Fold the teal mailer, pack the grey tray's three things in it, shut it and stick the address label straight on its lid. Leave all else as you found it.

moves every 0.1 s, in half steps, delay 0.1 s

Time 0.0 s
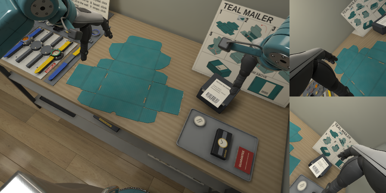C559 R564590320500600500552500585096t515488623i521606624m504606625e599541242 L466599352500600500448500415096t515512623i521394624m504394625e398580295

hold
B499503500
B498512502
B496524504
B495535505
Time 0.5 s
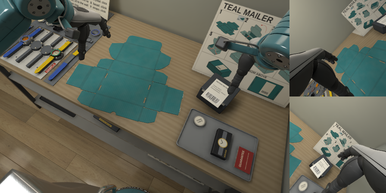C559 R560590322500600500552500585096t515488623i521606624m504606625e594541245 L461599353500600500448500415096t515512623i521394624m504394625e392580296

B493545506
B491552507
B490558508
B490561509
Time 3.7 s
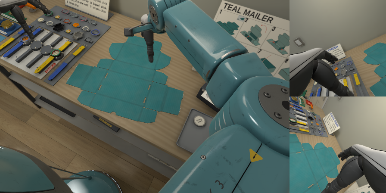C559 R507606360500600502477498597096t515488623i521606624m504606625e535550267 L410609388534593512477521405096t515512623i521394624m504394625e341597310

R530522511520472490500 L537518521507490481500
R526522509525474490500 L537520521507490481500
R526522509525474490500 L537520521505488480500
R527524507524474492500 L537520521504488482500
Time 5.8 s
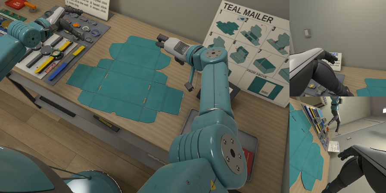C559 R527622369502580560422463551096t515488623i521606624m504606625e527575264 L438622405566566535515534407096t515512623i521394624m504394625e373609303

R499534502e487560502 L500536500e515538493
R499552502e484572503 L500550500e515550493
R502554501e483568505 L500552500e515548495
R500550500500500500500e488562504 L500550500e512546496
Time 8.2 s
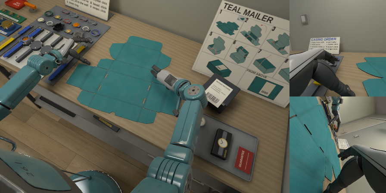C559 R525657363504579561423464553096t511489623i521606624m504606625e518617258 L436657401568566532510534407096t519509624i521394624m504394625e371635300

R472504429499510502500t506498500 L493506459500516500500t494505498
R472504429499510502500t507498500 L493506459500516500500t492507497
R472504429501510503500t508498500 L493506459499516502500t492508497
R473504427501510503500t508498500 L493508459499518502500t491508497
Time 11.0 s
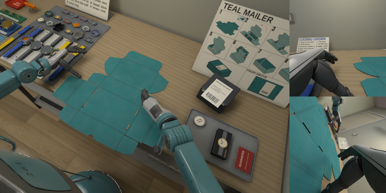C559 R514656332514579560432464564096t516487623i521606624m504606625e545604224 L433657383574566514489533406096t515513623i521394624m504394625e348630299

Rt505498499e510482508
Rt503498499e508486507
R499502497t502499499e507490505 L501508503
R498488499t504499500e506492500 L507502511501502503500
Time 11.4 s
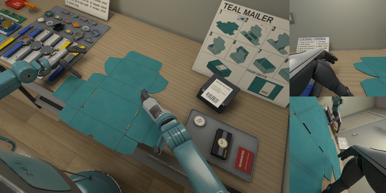C559 R513657332513580559432464564096t515487622i521606624m504606625e547600226 L433657384574566514489533406096t515514622i521394624m504394625e348630299

R481478500499508504500t501499500e492514487 L519500526496504499500
R456474493498516506500t502500501 L534502544489508494500t491500499
R443482487497522508500t500501501 L539506552484510492500t495496501
R448490486497522508500t500501501 L535508544484510492500t498494502
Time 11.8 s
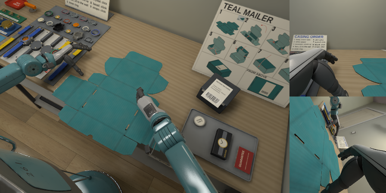C559 R507653330515581557438463569096t517486623i521606624m504606625e544604223 L438657390576565507486527405096t508519620i521394624m504394625e350628307

R451496487497520508500t497501500 L530510536486510493500t500494502
R452498485496518505500 L527510533486508493500t502494502
R443500482495520507500 L521510537486506493500t503495502e533468552
R423500477495528509500 L524510536486506493500t503496502
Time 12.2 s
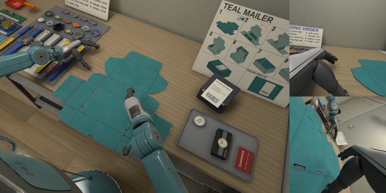C559 R495652326519584551453462580096t515488623i521606624m504606625e530620218 L445659398580560493480515403096t510513622i521394624m504394625e355616327

R407498474494534511500 L526506524487506493500t503497501
R402496470493536513500 L516502510t503499501
R402496470493536513500 Lt503501500
R406498471492536512500e367540498 Lt502502500
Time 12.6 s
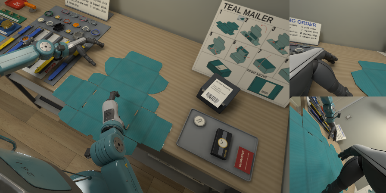C559 R475651320523588542478463590096t515488623i521606624m504606625e503635216 L448659401581557488478510403096t514511623i521394624m504394625e362616329

R425500478493530508500e405522505
R460502488497516503500 Lt501501500
L503500499
hold
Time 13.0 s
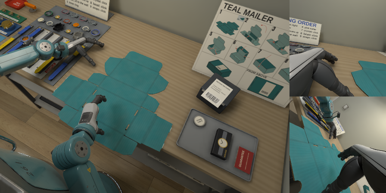C559 R465651316525590535493465594096t515488623i521606624m504606625e490638216 L448659401581557488478510403096t515512623i521394624m504394625e362616329

hold
hold
R501500503 L501500503
R506500508 L504500508 B497500500
R507500515 L508500513 B493500500
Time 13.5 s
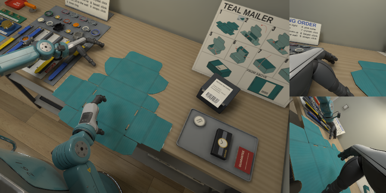C559 R465651317525590535492465593096t515488623i521606624m504606625e490638216 L449659401581558488478510403096t515512623i521394624m504394625e362616329

R509500518 L510500518 B490500500
R510500518 L510498520 B488500500
R510500518 L510500518 B489500499
R507500515 L507500515 B491500499
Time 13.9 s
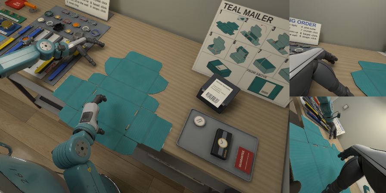C559 R465651317525590536492465593096t515488623i521606624m504606625e489638216 L449659401581557488478510403096t515512623i521394624m504394625e366616326

R507500511 L505502510 B495500500
L502500505500500500500
hold
hold
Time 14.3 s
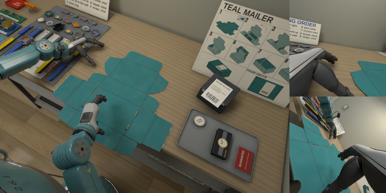C559 R466651317525590536492465593096t515488623i521606624m504606625e489638216 L449659401581557488478510403096t515512623i521394624m504394625e368615326

hold
R498506499
R496512499500502500500 L500500500
R492520497 L501500498
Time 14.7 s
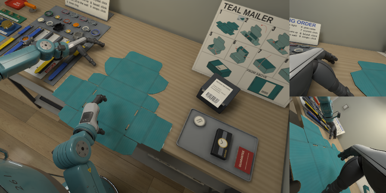C559 R466652317525590535492465593096t515488623i521606624m504606625e488638215 L449659401581557488478510403096t515512623i521394624m504394625e368615326

R491524497499502502500
R491528495499504502500 L501500498
R491528497499504502500 L503500499500502500500
R491528497t501500500 L506500496
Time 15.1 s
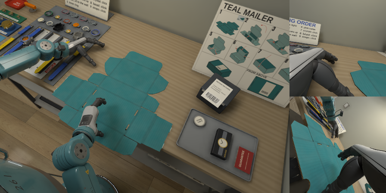C559 R464657316525590534495466594096t514488623i521606624m504606625e485638213 L449659401581557488478510403096t515512623i521394624m504394625e368615326

R492524497499502502500 L513498492501502498500
R495518496 L534500480499500496500
R497510497t502500500 L560500468498500493500
R500506500 L580502458499500491500
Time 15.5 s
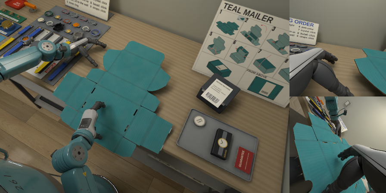C559 R462662315525591534497466594096t515488623i521606624m504606625e484638212 L454659398582556487477511403096t515512623i521394624m504394625e370617324

L587502456497502490500
L573502462498502493500
L552500474499500496500
L526500486
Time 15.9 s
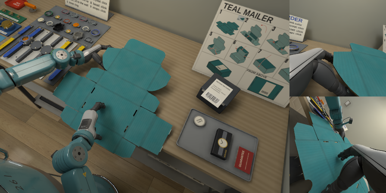C559 R462662315525591534497466594096t516488623i521606624m504606625e484638212 L471659390585551485477511403096t515512623i521394624m504394625e379619321

L510500495499500497500
R500500500t500501499
hold
Rt500502500
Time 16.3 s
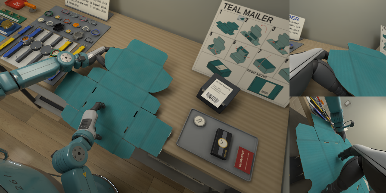C559 R462662315525591534497466594096t516488622i521606624m504606625e484638212 L473659388586549485477510403096t515512623i521394624m504394625e380619321

Rt502503501
Rt501504501
R501502503496502501500t500504501 L500500500
R502502505489502502500
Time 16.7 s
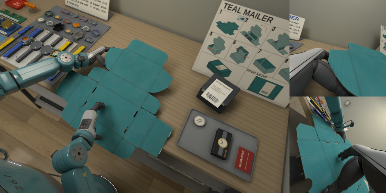C559 R462662315525591534497466594096t517489622i521606624m504606625e484638212 L473659388586549485477510403096t515512623i521394624m504394625e380619321

R502500507479502505500
R502500507473504510500t499502500e499500546
R502500505468502512500t499498501e512496557
R503502503468500514500t499497500e521492560
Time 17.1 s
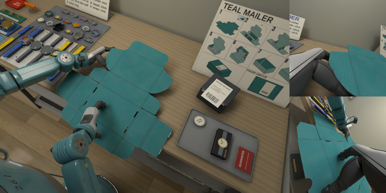C559 R462662316522595521500479598096t516492623i521606624m504607625e483638218 L473659388586549485477510403096t515512623i521394624m504394625e380619321

R500508500468500512500t499496500e526490558
R499514497471502511500e525490549 L503496503
R498518495473500510500e519490536 L506482513496502499500
R498520493478500507500m503497502e513494524 L509464516492504497500
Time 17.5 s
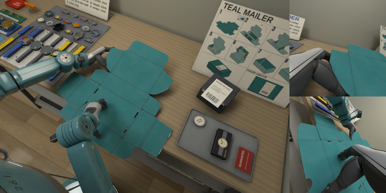C559 R462661316513599501502498600096t515488623i521606624m502609624e489636231 L473659388586549485477511403096t513513623i521394624m504394625e380619321

L505450504486508491500t503499500
Rm504495503 L494442487484508490500t504499501e453482524
Rm505494503 L486436468486508497500t506500501
L477442450491506507500
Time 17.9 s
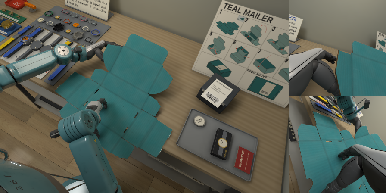C559 R462661316511599498502502600096t515488623i521606624m501610624e490635232 L473647387587543477472504404096t512511623i521394624m504394625e371614327

R498522493i500499500m506492503 L473458438494504511500t507502500e414476515
L471466437498502512500
Rm506492504 L469478432501500515500t504505499
Ri500499501m506491504 L464486428505498517500
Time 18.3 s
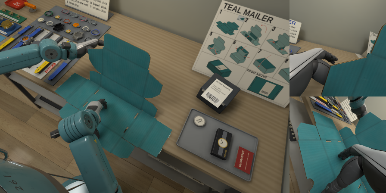C559 R462661316511599498502502600096t515488623i521606624m503609624e490636232 L467639374583550474470500405096t517508624i521394624m504394625e356613326

L461500425505500517500t501506498
Ri500500501m505490503 L464512428505500515500t500506498
Rm505490502 L473516444502502511500t498506498
Rm505490502 L484514467500502506500
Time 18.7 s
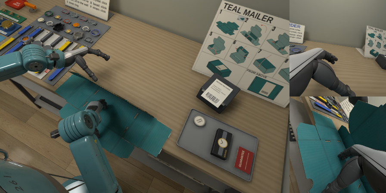C559 R462661316511599499503501600096t515488623i521606624m504609626e490636232 L459640359577560477471501404096t519512623i521394624m504394625e347618317

Rm505489502 L498506495t497504498
L509496518499500497500
L523488548497500490500t497502499
L537484575495502483500t496501500
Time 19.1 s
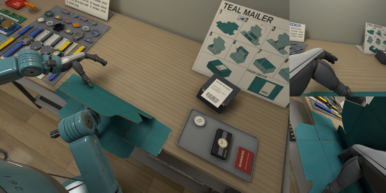C559 R462661316511599499502501600096t515488623i521604625m505607625e490636232 L459640359576560476470500404096t517516622i521394624m504394625e349617319

L539494583494502481500t497500500
Rm504489502e508496507 L533508581495500483500t497499500e543464547
L524520576495498483500e544462545
R498518493m503489502 L511524572496498486500t499499500e542482525
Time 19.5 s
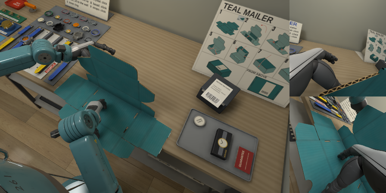C559 R462661316511599499502501600096t515488623i521604625m505607625e491635233 L467639375583549473469500405096t514514622i521394624m504394625e359610329

R498512495 L498530567500496487500e549518494
R497506497487496502500i500502499 L488530557501494490500t501499501e551536475
R502496501489490500500 L471528541506490500500e515522482
R507488505492486499500 L457522527511486510500e473498497
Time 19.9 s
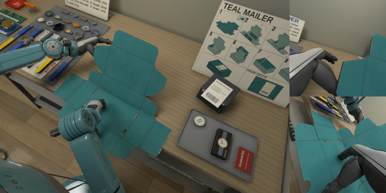C559 R462660316511599496500504600096t515488623i521603625m506603626e492635235 L466645388587542475472501404096t514513622i521394624m504394625e366614327

R512486508496482501500i500503499m501496500 L454514516512484515500e454486505
R513488507497478501500m498505499 L460506505512486515500e456494497
R515490505499478502500m497509498e542486513 L466504499512488513500t501500500e469516479
R517490506499474502500e550482513 L463504502512486515500
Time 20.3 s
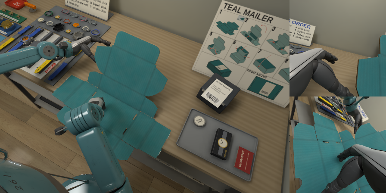C559 R464657317511599495486507599096t515488623i521604625m507599627e498632238 L457648392585552488482508402096t515512623i521394624m504394625e358614325

R518490510499466502500m498505499 L458504504513484517500
R519494513499462504500 L465504505510486514500
R519498517497462508500 L482504502
R519502519497464509500 L496502501501498503500
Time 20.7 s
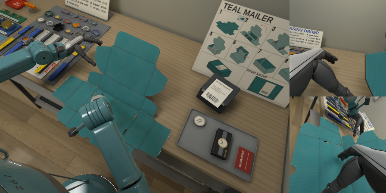C559 R468656320510599497462507592096t515488623i521605625m504606625e507628240 L449649393580561501490513401096t516512623i521394624m504394625e356620319

R516502520499464510500
R517504519499464510500
R516504520498462512500
R518504521496462511500
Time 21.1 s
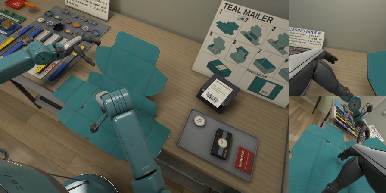C559 R471656323505600497441505581096t515488623i521605625m504606625e511625243 L449649393579561501491514401096t516512623i521394624m504394625e356620318

R516502520497464509500
R514502520499464510500
R516504520499462510500
R515504518497468509500
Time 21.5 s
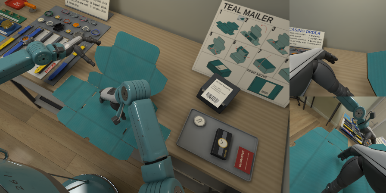C559 R475657328497600495419501559096t515488623i521605625m504606625e514618252 L449649393579561501491514401096t516512623i521394624m504394625e356620318

R511502512497476508500
R504500506499486504500
R501500503
hold
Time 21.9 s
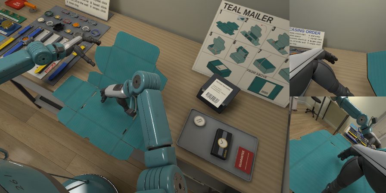C559 R476657331493600493411497546096t515488623i521605625m504606625e514616256 L449649393579561501491514401096t516512623i521394624m504394625e356620318

hold
R498508489501504498500
R495518479501508498500
R494528481500508500500
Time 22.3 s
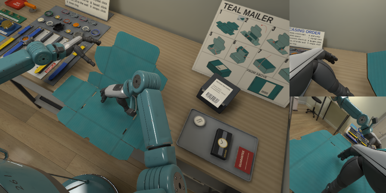C559 R476658330494600493412498547096t515488623i521605625m504606625e514616255 L449649393579561501491514401096t516512623i521394624m504394625e356620318

R497530490
R501524496
R503524499
R505524504497496497500
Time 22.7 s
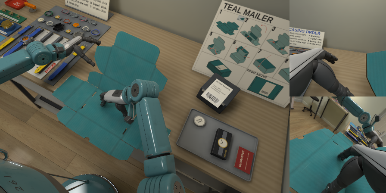C559 R475661328493600495414496550096t515487623i521605625m505606624e514619252 L449649393579561501491514401096t516512623i521394624m504394625e356620318

R507522509497492497500t500501500m499501501
R509522512497490497500
R510522514497490497500m497502502 L502506501
Rt495502501 L500522489501496503500
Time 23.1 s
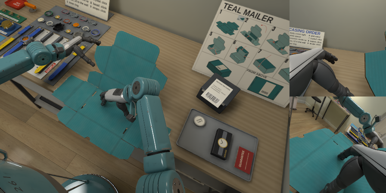C559 R476661330493600496411496545096t519486622i521605625m506606624e513617255 L449649392579561501491514401096t516512623i521394624m504394625e356620318

R506524502t494503501 L497540473503494503500
R504524499t494502500m497502501 L492548457505492504500
Rt493502500m496501501 L485542446505490504500
Rt493502500 L479512438503486503500
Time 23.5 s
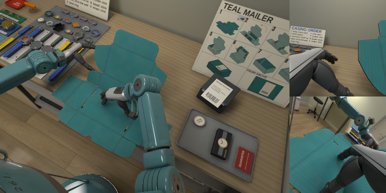C559 R476661331493600496410496544096t518487623i521605625m506606625e513617256 L448657385578563506495516401096t516512623i521394624m504394625e357629306

R504524499t493503500m496501501 L481478434502482501500
Rt493503500 L494464432500478500500
L513466433500474500500e550532399
L539480444500470500500t500501500e570522414
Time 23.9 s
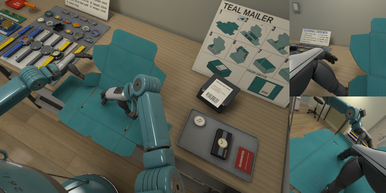C559 R476661331493600496410496544096t516487622i521605625m504607625e513617256 L445653371575563518509518402096t515511623i521394624m504394625e362637284

L558496455500472500500e582512435
L564510474498480499500e574504464
Rt494504500 L554516491498486499500t502501499e554498491
L532508500e523498506
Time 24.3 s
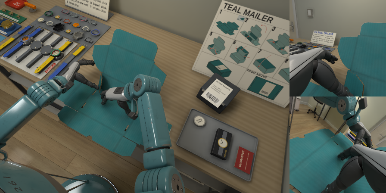C559 R476661331493600496410496544096t515487622i521605625m504607625e513617256 L455652363571563531526517405096t514512623i521394624m504394625e376638275

Rt495504500 L504500499t502501499e492500510
Rt494505500 L474486491498502499500t501501500e447500518
Rt495505501 L451478477497506497500t501500500e410496521
Rm498498501 L437490455492516493500t500499501e392492500
